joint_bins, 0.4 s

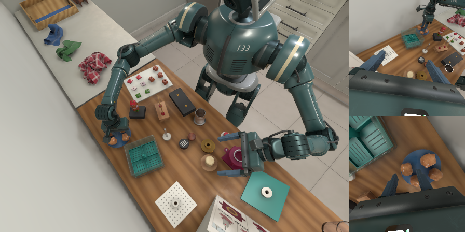R joints 76 34 -77 63 -102 89 -13, 586 -262 67, 0 0 -100, 66 -75 0, 50. L joints 39 49 -13 116 -91 77 -23, 479 188 268, 43 -71 -56, -88 -46 -10, 110. Torso joints 417. Base. Camera 688 193 866, -35 -33 -88, -58 81 -7

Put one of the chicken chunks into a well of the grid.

124 127 127 125 126 123 126 105 128 128 128 128 128 128 128 255 128 128 128 128
